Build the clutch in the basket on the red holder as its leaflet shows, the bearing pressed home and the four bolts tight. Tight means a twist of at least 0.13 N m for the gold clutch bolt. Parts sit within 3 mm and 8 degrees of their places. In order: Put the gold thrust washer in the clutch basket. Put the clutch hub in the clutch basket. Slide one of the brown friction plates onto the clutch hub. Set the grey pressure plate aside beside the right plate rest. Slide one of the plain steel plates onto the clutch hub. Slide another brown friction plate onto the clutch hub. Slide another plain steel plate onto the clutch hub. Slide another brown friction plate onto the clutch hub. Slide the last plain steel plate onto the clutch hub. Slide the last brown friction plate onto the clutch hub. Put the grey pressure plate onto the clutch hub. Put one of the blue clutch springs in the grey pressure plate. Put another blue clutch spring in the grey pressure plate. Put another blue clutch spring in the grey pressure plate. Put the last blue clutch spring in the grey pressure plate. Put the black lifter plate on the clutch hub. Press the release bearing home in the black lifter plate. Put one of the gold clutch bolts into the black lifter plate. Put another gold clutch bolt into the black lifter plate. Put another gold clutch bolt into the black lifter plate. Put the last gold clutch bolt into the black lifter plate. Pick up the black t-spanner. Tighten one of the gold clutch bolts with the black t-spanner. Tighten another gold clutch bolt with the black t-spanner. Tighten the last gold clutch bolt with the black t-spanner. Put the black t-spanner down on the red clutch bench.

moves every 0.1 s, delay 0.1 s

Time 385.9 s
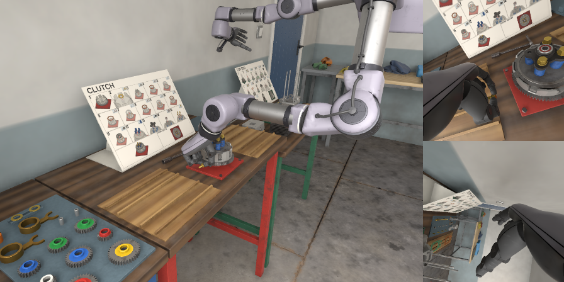C523 R546535645586545525481484597096t515488623i526605624m505606625r484606622l460602603e580489574 L495606453522597507589483457000t515466608i521446609m505456563r488457556l472460551e579546402

L486501497505518500500
L486501496505519499500
L486500497505519498500
L486501497505519498500
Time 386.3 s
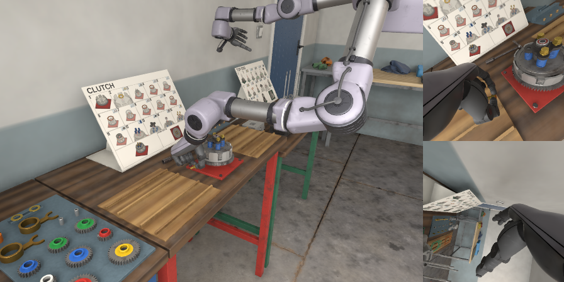C523 R546535645586545525481484597096t515488623i526605624m505606625r484606622l460602603e580489574 L490607451524597507573487433000t515466608i521446609m505456563r488457556l472460551e568541400

L487501497505519498500
L487501497504518498500
L486502497504518498500
L487506498504517497500
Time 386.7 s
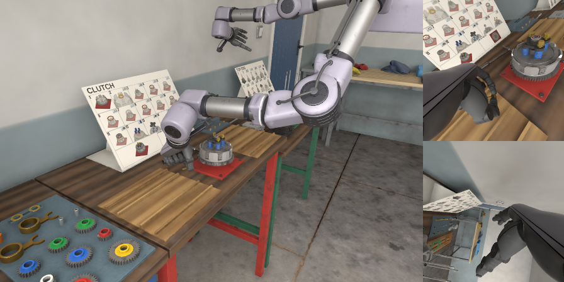C523 R546535645586545525481484597096t515488623i526605624m505606625r484606622l460602603e580489574 L484607450529595507551491414000t515466608i521446609m505456563r488457556l472460551e556539405

L489511498503515497500
L494517500501510499500
L498519500500504500500
L501513499
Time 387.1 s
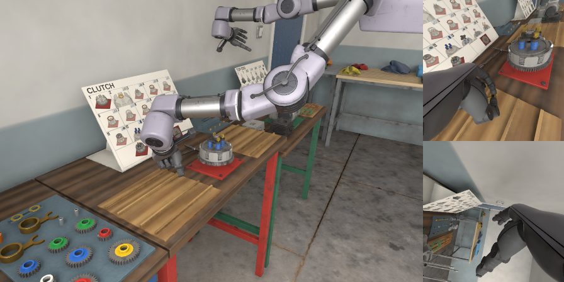C523 R545535645586545525481483597096t515488623i526605624m505606625r484606622l460602603e580489574 L480611449533594505531494405000t515466608i521446609m505456563r488457556l472460551e543536418

L500505499
hold
hold
hold
L500502501498500500500
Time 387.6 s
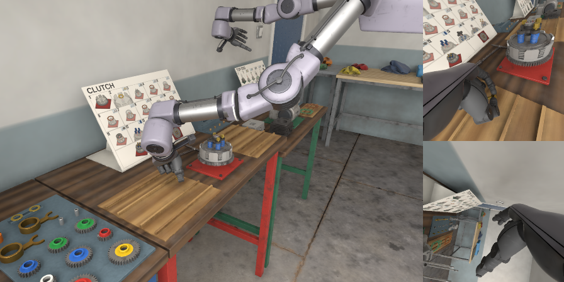C523 R546535645586545525481484597096t515488623i526605624m505606625r484606622l460602603e580489574 L480615449533594504531493405000t515466608i521446609m505456563r488457556l472460551e542535420

L500504501496501501500
L500505501496501501500
L500505500496501501500
L500504500496501500500
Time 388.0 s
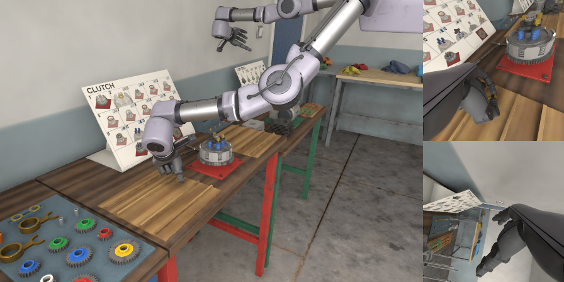C523 R546535645586545525481484597096t515488623i526605624m505606625r484606622l460602603e580489574 L480616449533595500530490405000t515466608i521446609m505456563r488457556l472460551e542536422

L500503501497501500500
L500503501
L500503500
L500502500
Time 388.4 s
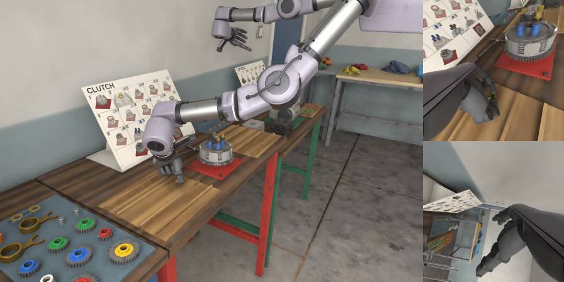C523 R546535645586545525481484597096t515488623i526605624m505606625r484606622l460602603e580489574 L480618449532595496529486405000t515466608i521446609m505456563r488457556l472460551e542536424

L500500500
hold
hold
hold
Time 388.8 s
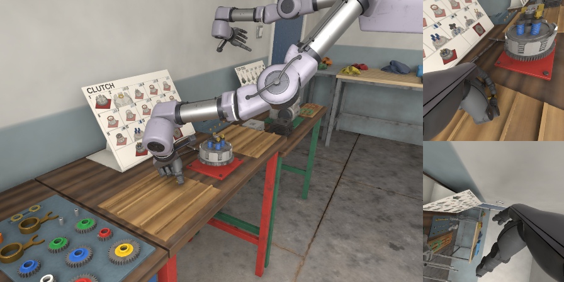C523 R546535645586545525481484597096t515488623i526605624m505606625r484606622l460602603e580489574 L480618449532595496529486405000t515466608i521446609m505456563r488457556l472460551e542536424

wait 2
Lt503493497m500499500
hold
L500501500t502494498i499505498
Lt501498499i500502499m500501500
Lt499500500i500499500
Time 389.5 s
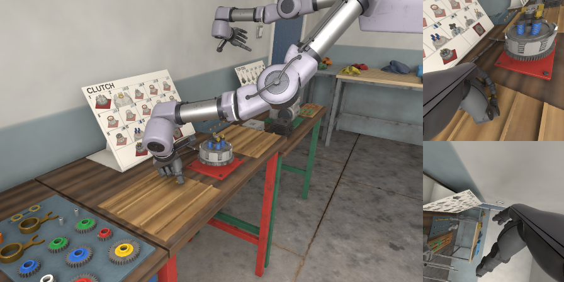C523 R546535645586545525481484597096t515488623i526605624m505606625r484606622l460602603e580489574 L480618449532595496529486405000t515466608i521446609m505455563r488457556l472460551e541536424

Lt499501500
Li500499500
Lt500502500i500498500
Lt500504500i500496500
